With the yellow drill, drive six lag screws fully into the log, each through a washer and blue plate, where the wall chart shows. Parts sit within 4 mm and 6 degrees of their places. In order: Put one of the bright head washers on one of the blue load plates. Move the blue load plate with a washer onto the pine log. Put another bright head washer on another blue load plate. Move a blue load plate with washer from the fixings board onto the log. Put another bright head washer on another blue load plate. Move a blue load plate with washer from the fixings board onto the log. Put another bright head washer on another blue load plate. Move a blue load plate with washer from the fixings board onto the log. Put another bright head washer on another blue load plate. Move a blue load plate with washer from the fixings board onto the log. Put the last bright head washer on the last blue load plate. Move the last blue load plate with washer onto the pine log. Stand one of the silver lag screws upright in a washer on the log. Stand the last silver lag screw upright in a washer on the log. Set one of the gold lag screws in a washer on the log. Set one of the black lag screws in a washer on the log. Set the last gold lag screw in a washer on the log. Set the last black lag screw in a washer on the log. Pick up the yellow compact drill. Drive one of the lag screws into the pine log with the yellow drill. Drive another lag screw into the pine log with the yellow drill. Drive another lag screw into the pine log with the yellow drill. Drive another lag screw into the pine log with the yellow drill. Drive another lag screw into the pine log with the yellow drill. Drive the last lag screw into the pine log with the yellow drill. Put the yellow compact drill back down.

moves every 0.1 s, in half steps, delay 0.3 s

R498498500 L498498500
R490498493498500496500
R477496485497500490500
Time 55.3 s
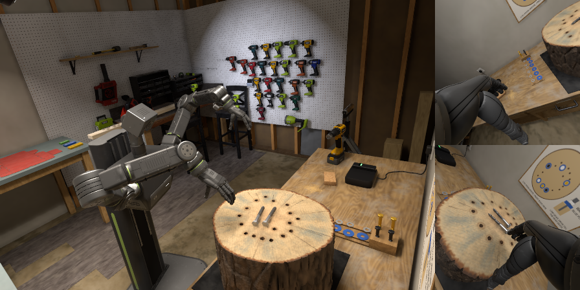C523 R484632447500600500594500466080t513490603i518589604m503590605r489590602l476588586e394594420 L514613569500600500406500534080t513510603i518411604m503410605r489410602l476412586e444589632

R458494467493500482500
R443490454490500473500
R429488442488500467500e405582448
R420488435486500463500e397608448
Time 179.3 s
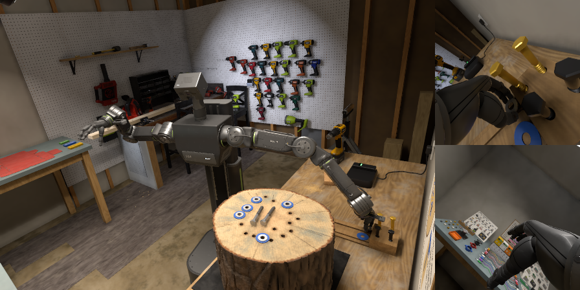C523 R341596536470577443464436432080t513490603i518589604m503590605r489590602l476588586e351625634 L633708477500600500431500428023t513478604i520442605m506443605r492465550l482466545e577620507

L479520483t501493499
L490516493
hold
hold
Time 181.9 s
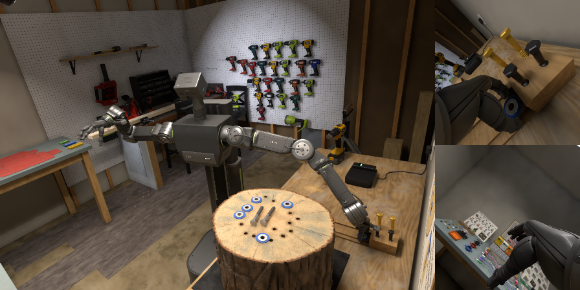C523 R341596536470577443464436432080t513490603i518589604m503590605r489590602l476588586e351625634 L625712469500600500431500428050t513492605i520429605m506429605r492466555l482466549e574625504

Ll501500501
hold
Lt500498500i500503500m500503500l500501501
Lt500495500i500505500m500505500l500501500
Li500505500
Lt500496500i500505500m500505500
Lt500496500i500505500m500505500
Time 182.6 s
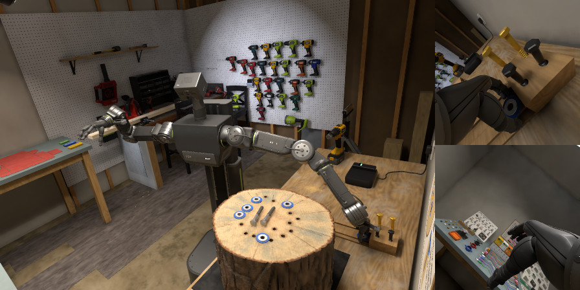C523 R341596536470577443464436432080t513490603i518589604m503590605r489590602l476588586e351625634 L625713470500600500431500428047t513491605i520432605m506431605r492466556l482467550e574625504

Lt500496500i500505500m500505500
Lt500501500i500502500m499500500
Lt500495500m500501500r500500499
Lt500491498i499502499m500502499r500500497l500500498
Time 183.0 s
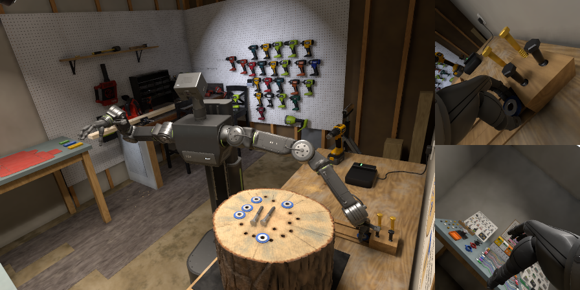C523 R341596536470577443464436432080t513490603i518589604m503590605r489590602l476588586e351625634 L625713470500600500431500428039t513488605i520436605m506436605r492466556l482467550e574625504

Lt500491499m500503499l501500498
Lt501492499i499505500m500505499
Li500506500r500500498l501499498
Lr500500498l500500498
Lr500500498
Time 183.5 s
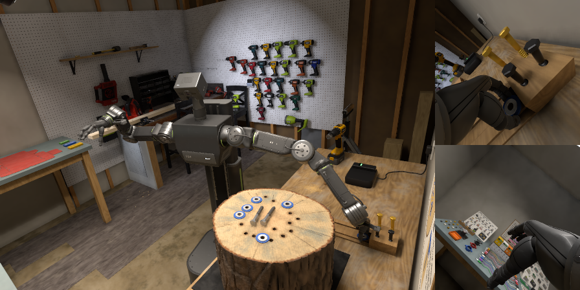C523 R341596536470577443464436432080t513490603i518589604m503590605r489590602l476588586e351625634 L625713469500600500431500428037t513486604i520436605m505436605r492466553l482467548e574625504

Lt500492499i499504499m500503499r500500498l500500498
L500488502
L500472502
L498446504r500499498l500499499
L494418506
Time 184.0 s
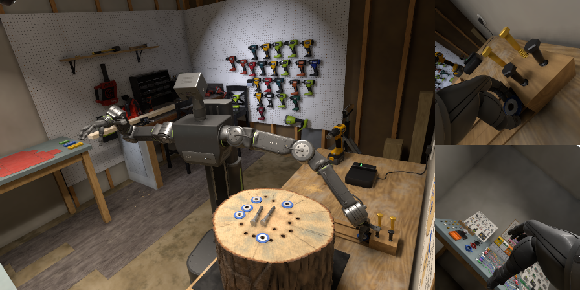C523 R341596536470577443464436432080t513490603i518589604m503590605r489590602l476588586e351625634 L625713470500600500431500428036t513486605i520437605m505437605r492466551l482467545e574625504

L485396513500504500500
L475380522500510500500
L464374526500518502500e514376559
L457372521500528502500e497366552
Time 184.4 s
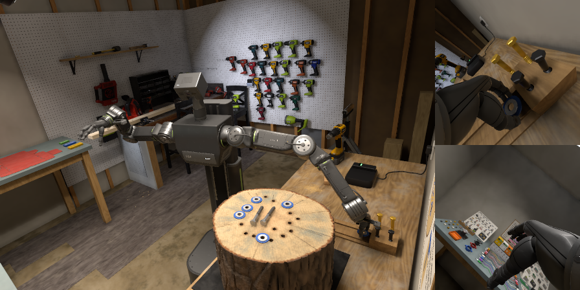C523 R341596536470577443464436432080t513490603i518589604m503590605r489590602l476588586e351625634 L625703470500600500431500428036t513486605i520437605m505437605r492465549l482466544e578615509

L453382511500536502500e478366537
L452396501500544500500e468378526
L454412495502546500500e468400526
L456420493502548502500e472418532
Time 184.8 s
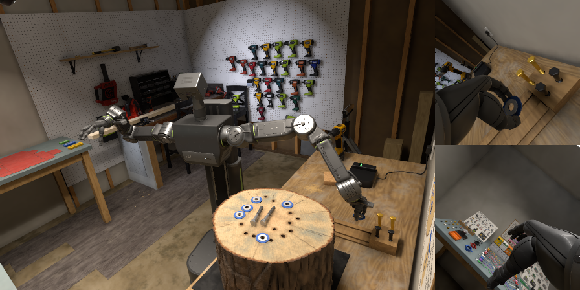C523 R341596536470577443464436432080t513490603i518589604m503590605r489590602l476588586e351625634 L619683473501600499423500436036t513486605i520437605m505437605r492465548l482466544e578594518

L458424491502548502500
L460424494500548502500
L460426492500548502500e487450553
L458426491500546502500e490460558
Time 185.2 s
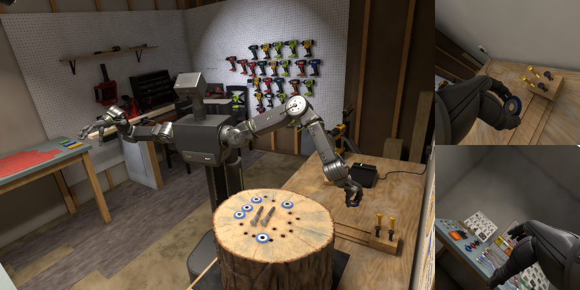C523 R341596536470577443464436432080t513490603i518589604m503590605r489590602l476588586e351625634 L612668472501600500409501458036t513486605i520437605m505437605r492465548l482466544e573579523

L458428491500546500500
L458432491500546500500
L459438487500548500500
L455444485500548502500
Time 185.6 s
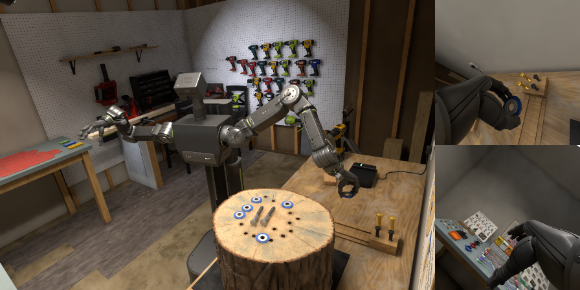C523 R341596536470577443464436432080t513490603i518589604m503590605r489590602l476588586e351625634 L606658471500600500402500482036t513486605i520437605m505437605r492465548l482466544e571572529

L453452483500548502500e505500546
L451460479500548500500e517516545
L449470477500546500500e528532538
L448476473500546500500e526532528
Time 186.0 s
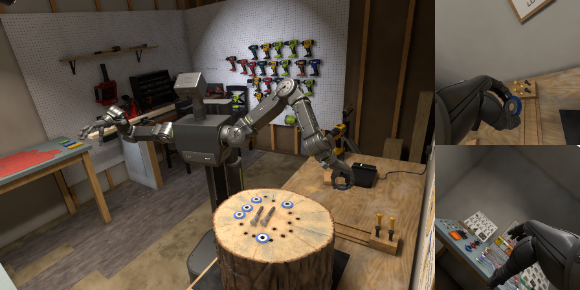C523 R341596536470577443464436432080t513490603i518589604m503590605r489590602l476588586e351625634 L598646468500600500401500512036t513486605i520437605m505437605r492465548l482466544e569567539

L446484471500546500500e519524515
L444492467500548500500e512516505
L442500464500548502500
L440504462500548502500
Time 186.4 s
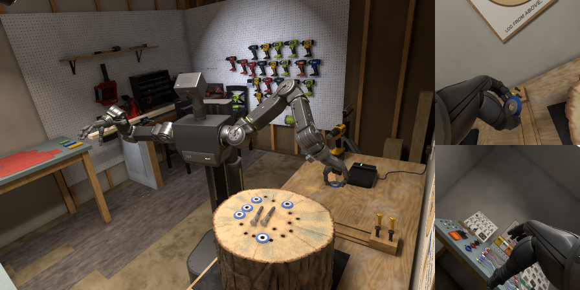C523 R341596536470577443464436432080t513490603i518589604m503590605r489590602l476588586e351625634 L589641464501600500408500538036t513486605i520437605m505437605r492465548l482466544e573572544

L438506462500548502500
L438506462498546500500
L438506462498546500500
L438508462498548500500
